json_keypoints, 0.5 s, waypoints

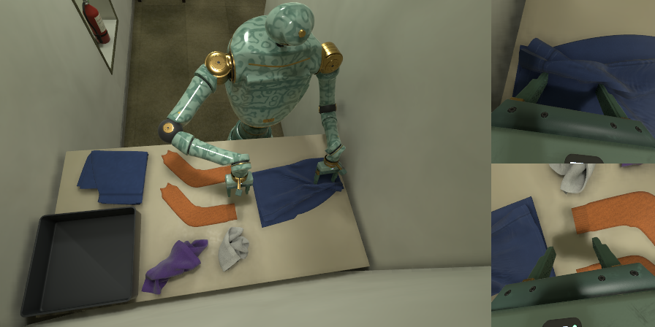R 483 -231 140, 25 -3 -97, -3 -100 2, 70. L 477 243 29, 43 -4 -90, -4 -100 3, 90. Base. Camera 797 -375 1186, -39 18 -90, 23 97 10
{"right": {"points": [453.3, -227.5, 256.6, 484.3, -186.3, 139.4, 481.3, -275.7, 141.3]}, "left": {"points": [425.5, 248.1, 137.4, 474.4, 188.1, 30.5, 478.6, 297.9, 27.3]}, "base": [0.0, 0.0, 0.000]}

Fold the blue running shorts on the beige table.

{"right": {"points": [453.4, -227.6, 256.5, 484.4, -186.3, 139.3, 481.3, -275.8, 141.2]}, "left": {"points": [467.3, 243.5, 137.3, 516.5, 183.5, 30.6, 520.7, 293.3, 27.4]}}
